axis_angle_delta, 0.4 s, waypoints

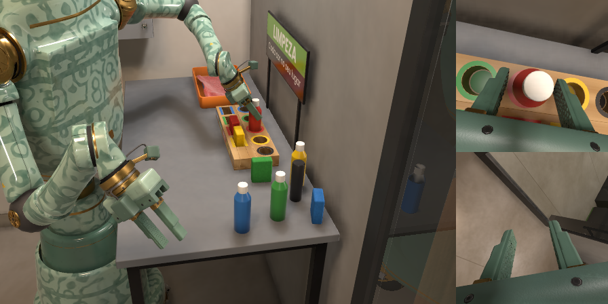R 511 -333 214, 64 0 -77, 77 -1 64, 41. L 438 412 102, 50 27 -82, 48 -88 1, 55. Base. Camera 824 -864 763, -30 80 -52, 94 35 0

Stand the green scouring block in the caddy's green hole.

right position: 0.0 0.0 0.0
left position: -4.1 -2.4 6.7; rotation: -0.68 0.73 -0.06 1.3
base: 0.0 0.0 0.0
